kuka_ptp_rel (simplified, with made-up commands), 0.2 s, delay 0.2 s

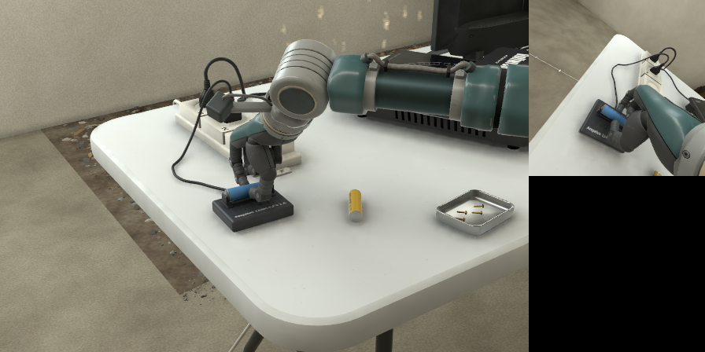R joints 62 52 -52 53 42 -63 51, 670 -536 22, 6 4 -100, 66 -75 1, 7, tips 18 31 107, 18 61 108, 6 45 63, -10 44 56, -22 42 51. Torso joints 547. Camera 430 274 467, 23 -87 -44, -97 -24 -4

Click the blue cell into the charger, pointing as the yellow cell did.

PTP_REL {A1 0.97, A2 -0.83, A3 -0.01, A4 -0.68, A5 -0.40, A6 -0.64, A7 -0.22}
GRIP(10.0)
SET_thumb({thumb_x 0.0, thumb_y 1.5, thumb_z -0.3})
SET_index({index_x 0.0, index_y 1.6, index_z 0.0})
SET_middle({middle_x 0.0, middle_y -1.5, middle_z 5.9})
SET_ring({ring_x 0.1, ring_y -1.6, ring_z 3.1})
SET_little({little_x -0.4, little_y -0.5, little_z 2.9})
